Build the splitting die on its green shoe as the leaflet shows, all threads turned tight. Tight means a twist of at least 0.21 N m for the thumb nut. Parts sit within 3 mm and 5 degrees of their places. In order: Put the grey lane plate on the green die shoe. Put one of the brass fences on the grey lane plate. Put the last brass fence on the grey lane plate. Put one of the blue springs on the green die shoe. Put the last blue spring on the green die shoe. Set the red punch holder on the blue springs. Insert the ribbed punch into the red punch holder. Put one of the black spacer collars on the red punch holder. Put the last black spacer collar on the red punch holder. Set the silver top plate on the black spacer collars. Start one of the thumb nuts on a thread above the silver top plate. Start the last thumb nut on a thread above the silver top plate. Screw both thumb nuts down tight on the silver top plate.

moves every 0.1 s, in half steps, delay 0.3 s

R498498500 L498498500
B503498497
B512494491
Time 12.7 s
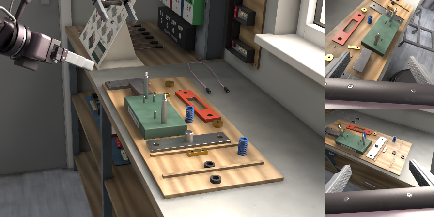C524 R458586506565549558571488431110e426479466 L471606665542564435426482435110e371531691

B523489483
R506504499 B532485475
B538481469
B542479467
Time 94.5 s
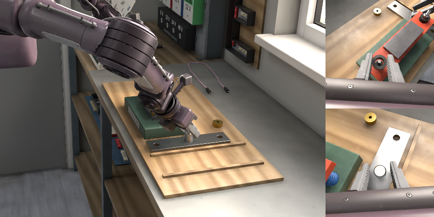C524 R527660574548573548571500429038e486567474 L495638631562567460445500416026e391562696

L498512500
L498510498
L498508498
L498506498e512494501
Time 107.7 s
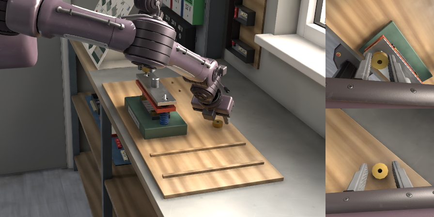C524 R549663603528574561591500459046e496573503 L493636632500600500588500453030e438538674

R498500500 L496504500
L498502500
L498500500
hold
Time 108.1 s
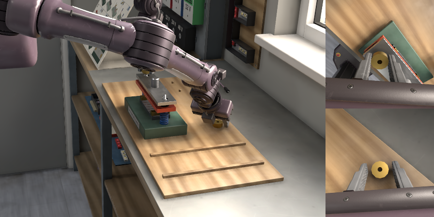C524 R549665603528574561591500458046e496575504 L493637632500600500588500453030e438539674

hold
L498502500
R498498498500502500460 L498504500
R498498498500502500460
R498498500500500500460 L498500498
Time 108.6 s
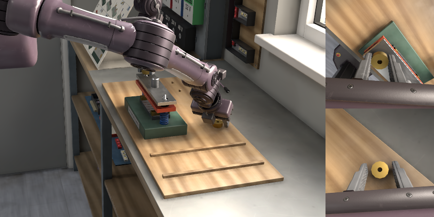C524 R549665603528574561591500458046e496575504 L493637632500600500588500453030e438539674

hold
R498498498500500500462
hold
R498496498
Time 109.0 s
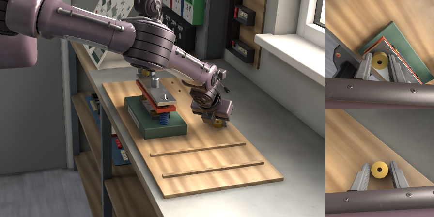C524 R549665603528574561591500458038e496575504 L493638632500600500589500454029e439540674

R498482500
R496464500
R492444496
R486430493
R474418491
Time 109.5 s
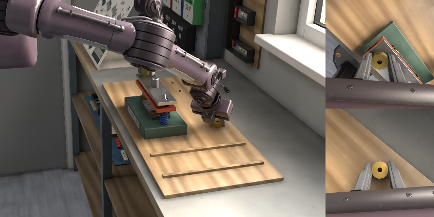C524 R549664603528574561591500458029e496574504 L493638632500600500589500453029e439540674

R459416484502502500500
R443422479
R429432475500502500500e488464451
R421448470500504500500e486470453
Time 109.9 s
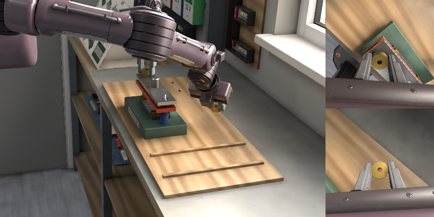C524 R547652602528574561591500458029e496567497 L493638632500600500589500453029e439540674

R415460468500504500500
R413472470500504500500
R415484470500504502500
R431494475502504502500
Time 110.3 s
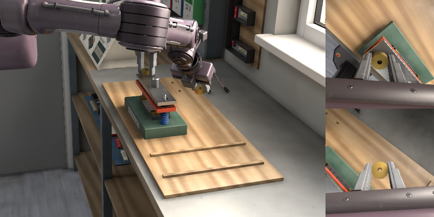C524 R534636597530574561590500456029e492559485 L493638632500600500589500453029e439540674

R447500482
R463504486500502500500
R476506491
R486504495
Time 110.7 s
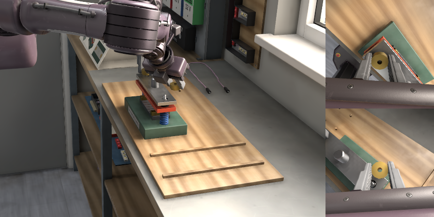C524 R514631590532573560588501452029e488558476 L493638632500600500589500453029e439540674

hold
R498500500
hold
hold
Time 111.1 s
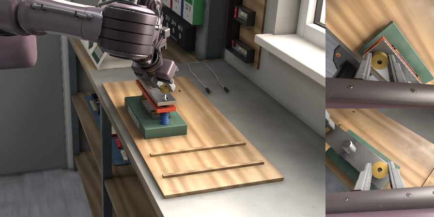C524 R508632588533573559587501452029e487559474 L493638632500600500589500453029e439540674

hold
hold
R498500500
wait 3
R498502500
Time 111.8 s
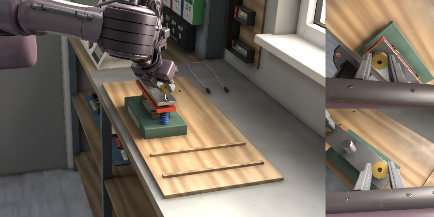C524 R508632588532574559587501452029e487559474 L493638632500600500588500453029e439540674

R498506500
R498508498
R498506498
R498504500
R498504500
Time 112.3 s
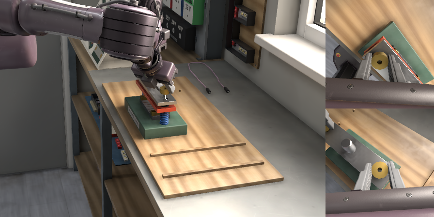C524 R508633589532574559587501452029e487560474 L493638632500600500588500453029e439540674

R498504500
R498504498
hold
hold
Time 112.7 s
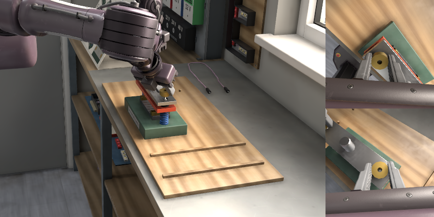C524 R508635588532574559587501452029e487560474 L493638632500600500588500453029e439540674

hold
R498502500e504496506
R498506500500500500513
hold
hold
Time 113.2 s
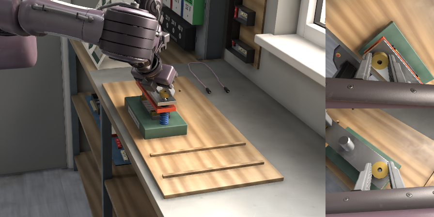C524 R508636588532574560587501452029e487561474 L493638632500600500588500453029e439540674

hold
hold
hold
R498500500498500500503
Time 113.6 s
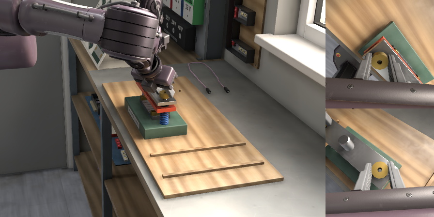C524 R508636589532574560588501452029e487560475 L493638632500600500588500453029e439540674

R498500498492500504500
R498498498486500507500
R496498498477498511500
R496498498473498515500
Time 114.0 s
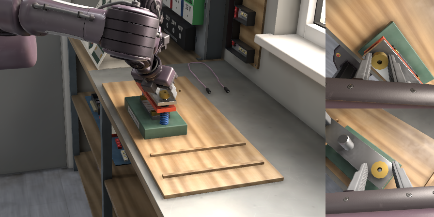C524 R508637588532575558588500452045e488560475 L493638632500600500588500453029e439540674

R498498498471500517500
R498500496469500515500
R496502496469498515500
R496502496471498517500
